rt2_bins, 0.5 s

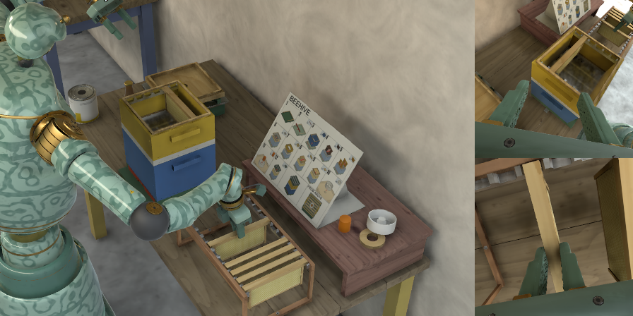R 480 -435 156, 17 0 -99, 0 -100 0, 17. L 476 250 458, 38 -66 -64, -87 -50 0, 62. Base. Camera -294 -1726 1664, 39 66 -64, 86 -51 0

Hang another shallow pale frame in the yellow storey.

0 128 128 159 128 128 128 254 128 128 128 128 128 128 111 128 128 128
